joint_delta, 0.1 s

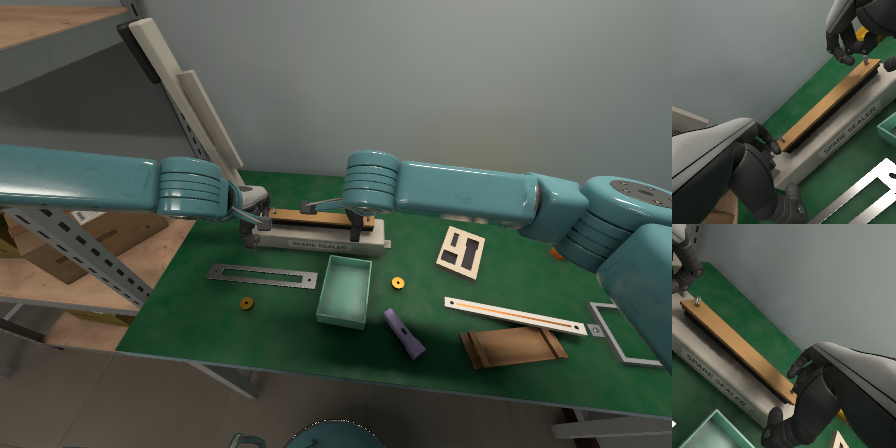R joints 86 17 -86 104 41 -92 87, 516 -18 108, 0 0 -100, 100 -5 0, 30, tips 16 16 107, 16 78 107, 6 43 75. L joints 107 48 -112 125 48 -67 86, 490 175 109, 0 0 -100, -100 5 0, 30, tips 16 -16 107, 16 -78 108, 6 -44 74. Torso joints 280. Base. Camera 157 3 512, 66 3 -75, 5 -100 0

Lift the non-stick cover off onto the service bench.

R502541505480505543458500t500499500i500500500m500500499 L493457508385535551442499t500500500i499499500m500500500
